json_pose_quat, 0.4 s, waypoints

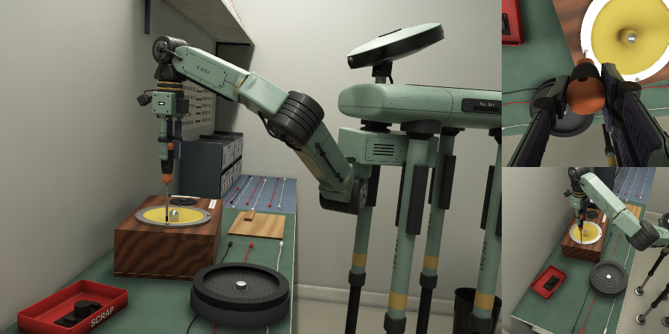R 706 41 323, 0 0 -100, -38 -93 0, 31. Base. Camera 615 1114 462, -11 -98 -15, -99 10 7
{"arm": {"position": [0.706, 0.041, 0.323], "rotation": [0.000, -0.981, 0.192, 0.000], "gripper": 0.031}, "base": [0.000, 0.000, 0.000]}

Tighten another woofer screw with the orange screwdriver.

{"arm": {"position": [0.705, 0.045, 0.323], "rotation": [0.000, -0.959, -0.285, 0.000], "gripper": 0.000}}
